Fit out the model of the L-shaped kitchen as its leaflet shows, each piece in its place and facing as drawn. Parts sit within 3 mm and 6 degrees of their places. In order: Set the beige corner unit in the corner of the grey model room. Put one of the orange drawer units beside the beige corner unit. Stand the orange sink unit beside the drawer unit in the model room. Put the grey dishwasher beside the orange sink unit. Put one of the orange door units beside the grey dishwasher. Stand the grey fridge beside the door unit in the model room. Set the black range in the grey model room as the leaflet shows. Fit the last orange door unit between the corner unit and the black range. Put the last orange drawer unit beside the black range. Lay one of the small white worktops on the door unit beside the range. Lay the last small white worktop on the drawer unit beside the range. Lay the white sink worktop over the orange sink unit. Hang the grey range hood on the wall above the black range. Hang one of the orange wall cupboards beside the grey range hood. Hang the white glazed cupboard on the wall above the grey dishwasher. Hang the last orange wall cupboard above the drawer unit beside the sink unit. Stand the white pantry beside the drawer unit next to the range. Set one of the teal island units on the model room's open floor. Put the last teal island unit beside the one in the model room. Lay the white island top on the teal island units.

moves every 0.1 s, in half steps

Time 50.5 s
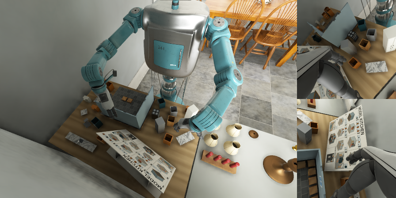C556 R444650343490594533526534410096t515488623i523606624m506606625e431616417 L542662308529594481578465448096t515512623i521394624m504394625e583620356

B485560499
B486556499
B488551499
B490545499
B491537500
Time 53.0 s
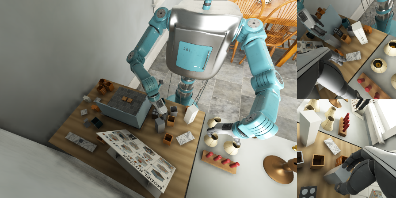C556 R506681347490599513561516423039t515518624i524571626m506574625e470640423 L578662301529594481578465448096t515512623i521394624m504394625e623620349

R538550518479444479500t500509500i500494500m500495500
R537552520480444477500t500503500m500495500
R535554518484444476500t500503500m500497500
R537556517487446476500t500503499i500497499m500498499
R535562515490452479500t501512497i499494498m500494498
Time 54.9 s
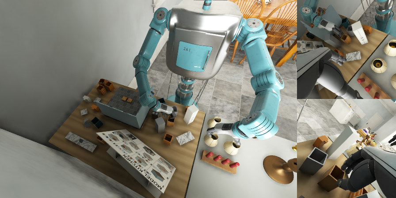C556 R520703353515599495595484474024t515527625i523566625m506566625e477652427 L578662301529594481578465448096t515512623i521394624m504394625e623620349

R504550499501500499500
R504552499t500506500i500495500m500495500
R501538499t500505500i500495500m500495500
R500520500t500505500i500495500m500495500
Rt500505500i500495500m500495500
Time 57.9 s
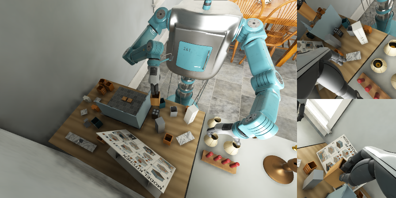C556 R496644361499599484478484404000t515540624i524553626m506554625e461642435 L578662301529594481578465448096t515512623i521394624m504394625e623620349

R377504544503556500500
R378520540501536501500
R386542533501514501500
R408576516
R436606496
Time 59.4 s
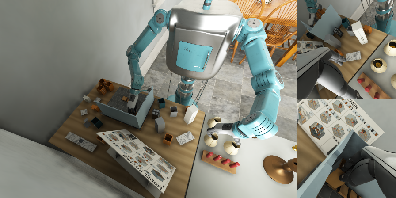C556 R462700361495599486458485410000t515540624i524553626m506554625e462656462 L578662301529594481578465448096t515512623i521394624m504394625e623620349

Rt502513495m500493496
hold
R506504497
R514514491499500504500
R521522484
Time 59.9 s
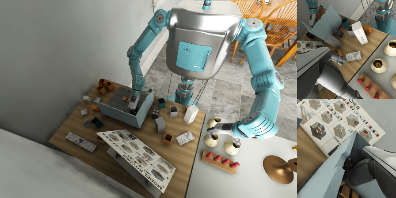C556 R464702360493599485458484411000t515540624i524553626m507553625e463657461 L578662301529594481578465448096t515512623i521394624m504394625e623620349

R525526480
R523522480
R514514486
R504506493
hold
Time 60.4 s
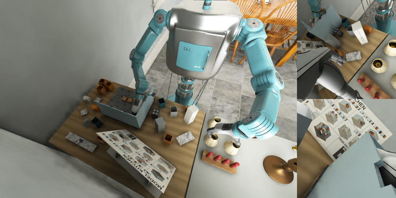C556 R467706356493599485458484411000t515540624i524553626m507553625e467660457 L578662301529594481578465448096t515512623i521394624m504394625e623620349

R500504500
R500508500
R500512500
R500512500
R500508500
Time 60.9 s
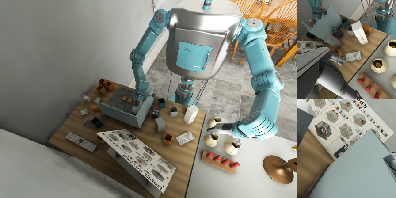C556 R467708356494599485458484411000t515540624i524553626m507553625e468661457 L578662301529594481578465448096t515512623i521394624m504394625e623620349

hold
hold
Rt502510497i499494498m499496498
Rt501503499i500498499m500498499
R499500499t500499500i500501500m500501500
R499498499t500499500
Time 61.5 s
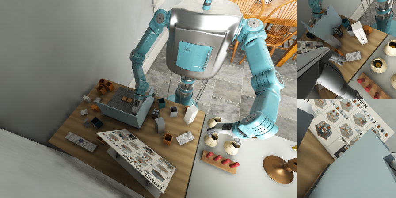C556 R467708356494599486458484410000t515538625i524553626m507554625e468661457 L578662301529594481578465448096t515512623i521394624m504394625e623620349

R500488500t500499500i500502500m500502500
R500476500t500498500i500503500m500502500
R499462501t500495500i500507500m500506500
R499456501m500505500
R500470500i500504500
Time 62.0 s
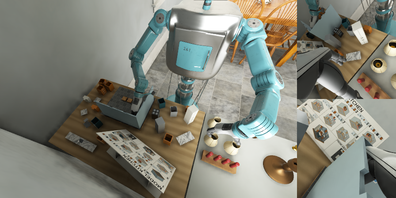C556 R467701356493599485458484411011t515534625i524560626m506560625e466659457 L578662301529594481578465448096t515512623i521394624m504394625e623620349

hold
hold
hold
R489492523500508500500t500498500i500501500m500502500
R476486547499518499500t500494500i500505500m500506500
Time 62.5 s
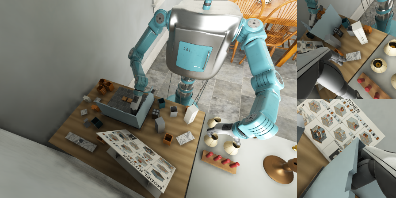C556 R466698359493599485455484412015t515532625i524562626m507562625e465659458 L578662301529594481578465448096t515512623i521394624m504394625e623620349

R462490578499530496500t500495500e480494565
R451496601499540496500
R444500613496550496500
R441502616496554496500
R437502615496558496500
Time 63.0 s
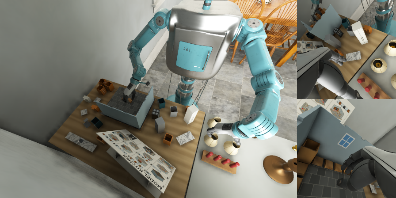C556 R452697387491598485423484439024t515528625i524566626m507566625e462657479 L578662301529594481578465448096t515512623i521394624m504394625e623620349

R432504611496562496500
R424504605493564496500e503484562
R415504599494564497500
R403504589493564499500
R396504577493564499500
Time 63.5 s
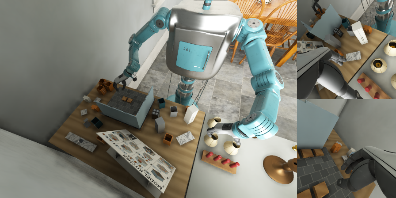C556 R430698413486598485402484492024t515528625i524566626m507567625e464653495 L578662301529594481578465448096t515512623i521394624m504394625e623620349

R386504561494562500500e500502494
R379504548494560500500e493504473
R374506539494556503500e489506458
R378510531494550503500
R394518524496540501500
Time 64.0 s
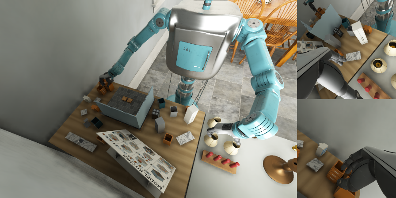C556 R398699424478597488410485541024t515528625i524566626m507567625e462654488 L578662301529594481578465448096t515512623i521394624m504394625e623620349

R419526516497528503500
R455520509499514501500
hold
hold
hold
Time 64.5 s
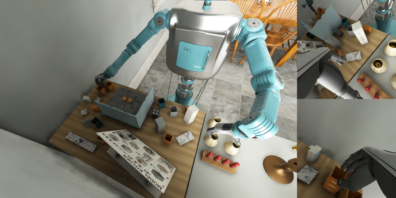C556 R390703426477597489414485549024t515528625i524566626m507567625e461655482 L578662301529594481578465448096t515512623i521394624m504394625e623620349

hold
hold
R499528496501502501500t500507500i500494500m500495500
R496552493
R496550493i500494500m500495500
R499536496t500506500i500493500m500495500
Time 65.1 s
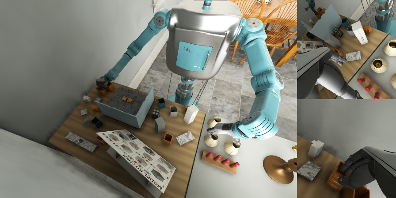C556 R389711425476597490415484550012t515534625i524560626m507562625e463657478 L578662301529594481578465448096t515512623i521394624m504394625e623620349

R499520499t500505500i500494500m500495500
Rt500505500i500493500m500495500
Rt500506500i499494500m500495500
Ri499496499m500495500
Rt500501500i499498499m500495500
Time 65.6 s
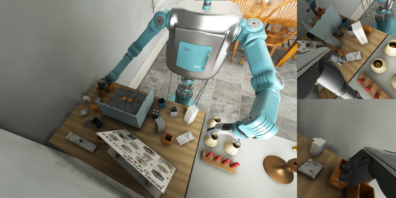C556 R389713425476597490415484550000t515539625i524553627m507555626e463658477 L578662301529594481578465448096t515512623i521394624m504394625e623620349

R500500500t501507497i499495498m500498498
Rt501513495i499493497m499497497
Rt502517493i498491497m499495496
Rt502515494
hold
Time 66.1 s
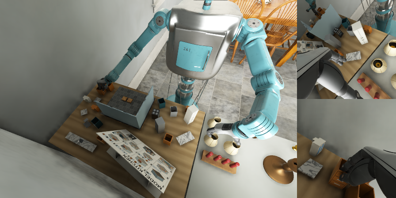C556 R389713425476597490415484550000t515541624i524552626m506555625e463658477 L578662301529594481578465448096t515512623i521394624m504394625e623620349

Rt502514495
hold
R500496500
R500472500500496500500
R506448497500490500500e485482530
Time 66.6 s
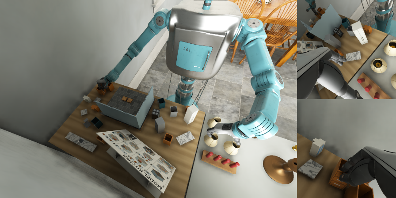C556 R389711425476597490414484549000t515540624i524552626m506555625e463658478 L578662301529594481578465448096t515512623i521394624m504394625e623620349

R534448472497474500500e489482537
R565462440499456499500e497490534
R585478423499444499500e501496527
R592490416499440499500e501498521
R595496413499436499500e499496513
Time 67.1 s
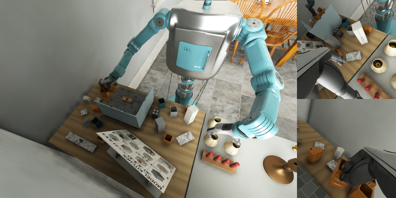C556 R406702409483597480402485512000t515540624i524552626m506555625e462655486 L578662301529594481578465448096t515512623i521394624m504394625e623620349

R595498413499432499500
R592500413497430497500
R592500413497430497500
R592500413499432496500
R592500411499434496500e484492462
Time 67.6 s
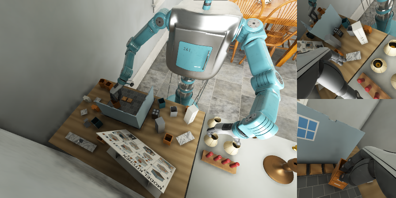C556 R431702386499597474413487452000t515540624i524552626m506555625e460654484 L578662301529594481578465448096t515512623i521394624m504394625e623620349

R593502409497436497500e487494451
R592504411499442499500
R580510422500454497500
R562516438499466499500
R535512465499482499500
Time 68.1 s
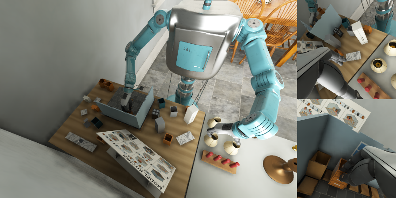C556 R454704365513596477444488418000t515540624i524552626m506555625e459655469 L578662301529594481578465448096t515512623i521394624m504394625e623620349

hold
hold
hold
R501508490499502499500
R506512480
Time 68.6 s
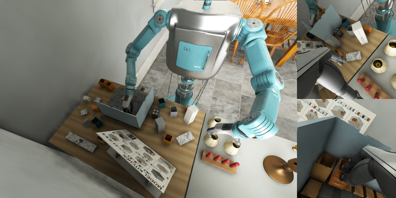C556 R456705363514596476445488417000t514540624i524552626m506555625e460655467 L578662301529594481578465448096t515512623i521394624m504394625e623620349

R506510486499502499500
R501506496
R500502500
R500500500
R500506500
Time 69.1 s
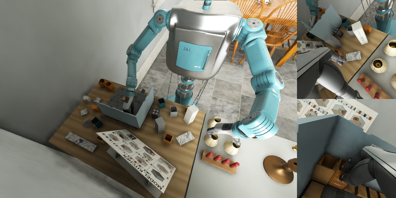C556 R456707361515596476445487418000t514540624i524552626m506555625e462657466 L578662301529594481578465448096t515512623i521394624m504394625e623620349

R500510500
R500512500
R500510500
R500508500
hold
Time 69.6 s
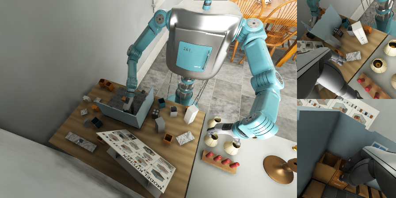C556 R456709361514596475445487418000t515540624i524552626m506555625e462657465 L578662301529594481578465448096t515512623i521394624m504394625e623620349

hold
R500502500t501508498i499496499m500497499
Rt499500500i500499500m500499500
R500500500t500499500i500501500m500501500
R499498501t500499500i500502500m500502500
R499488501t500498500i500505501m500503500
